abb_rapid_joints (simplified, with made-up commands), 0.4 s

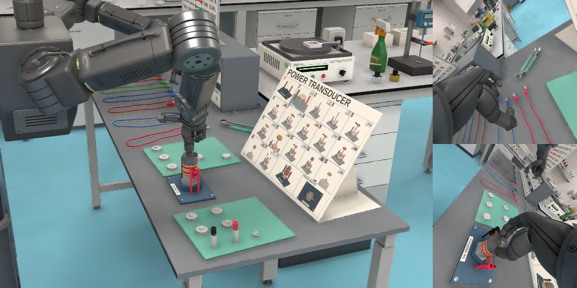R joints 116 28 -141 120 61 -11 40, 419 -35 122, 0 1 -100, 33 94 1, 27, tips 12 19 104, 20 58 105, 5 59 105, -9 34 55, -18 33 50. L joints 111 69 -122 114 55 -64 78, 523 340 182, 0 0 -100, -93 -36 1, 32, tips 12 -9 91, 13 -70 91, 6 -37 62, -8 -34 55, -18 -33 50. Torso joints 784. Base. Camera 9 -1325 753, 32 85 -41, 94 -35 2
T_ROB_R: MoveAbsJ [116.5,27.7,-141.4,120.4,61.0,-10.6,40.2], v10, fine, tool0;
T_ROB_R: g_MoveTo 26.6;
T_ROB_R: Set_thumb [12.4,19.4,104.2];
T_ROB_R: Set_index [19.5,58.3,105.3];
T_ROB_R: Set_middle [5.4,58.8,105.5];
T_ROB_R: Set_ring [-8.6,34.3,55.2];
T_ROB_R: Set_little [-18.2,32.6,50.4];
T_ROB_L: MoveAbsJ [111.4,69.2,-121.8,114.5,55.0,-63.6,77.5], v10, fine, tool0;
T_ROB_L: g_MoveTo 31.8;
T_ROB_L: Set_thumb [12.5,-8.9,90.9];
T_ROB_L: Set_index [12.7,-69.7,91.5];
T_ROB_L: Set_middle [5.6,-36.8,61.8];
T_ROB_L: Set_ring [-8.4,-34.0,55.4];
T_ROB_L: Set_little [-17.7,-33.3,49.7];
Set_torso [784.2];
Set_base [0.0,0.0,0.0];

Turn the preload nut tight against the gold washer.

T_ROB_R: MoveAbsJ [109.2,33.4,-132.1,115.0,110.1,-18.4,-24.1], v100, fine, tool0;
T_ROB_R: g_MoveTo 26.3;
T_ROB_R: Set_thumb [12.3,19.2,104.5];
T_ROB_R: Set_index [19.5,58.2,105.3];
T_ROB_R: Set_middle [5.4,58.9,105.6];
T_ROB_R: Set_little [-18.0,32.4,50.6];
T_ROB_L: MoveAbsJ [111.5,69.2,-121.8,114.5,55.1,-63.7,77.5], v10, fine, tool0;
T_ROB_L: g_MoveTo 32.4;
T_ROB_L: Set_thumb [12.4,-8.9,90.9];
T_ROB_L: Set_index [12.6,-69.8,91.5];
T_ROB_L: Set_middle [5.6,-36.9,61.9];
T_ROB_L: Set_ring [-8.4,-34.0,55.1];
T_ROB_L: Set_little [-17.9,-33.3,49.5];
